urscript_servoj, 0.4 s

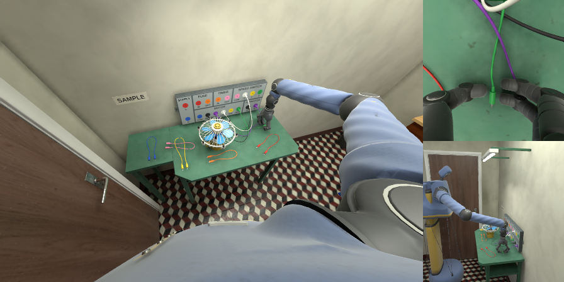R joints 66 53 -83 66 -73 -11 100, 813 -601 3, 0 -5 -100, 100 2 0, 22, tips 0 -23 159, 15 22 160, -15 21 160. Torso joints 863. Base. Head -12 53. Camera 131 -25 850, 59 -13 -80, -22 -98 0
servoj([1.1492, 0.9169, -1.4561, 1.1539, -1.2676, -0.1941, 1.7514])
rq_move(218)
set_thumb([0.000, -0.023, 0.159])
set_index([0.015, 0.022, 0.160])
set_middle([-0.015, 0.021, 0.160])
set_torso([0.863])
set_base([0.000, 0.000, 0.0000])
set_head([-0.2178, 0.9177])

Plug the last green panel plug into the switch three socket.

servoj([1.1427, 0.9131, -1.4563, 1.1441, -1.2586, -0.1938, 1.7446])
set_thumb([0.000, -0.024, 0.159])
set_index([0.015, 0.021, 0.160])
set_base([0.000, 0.000, -0.0003])
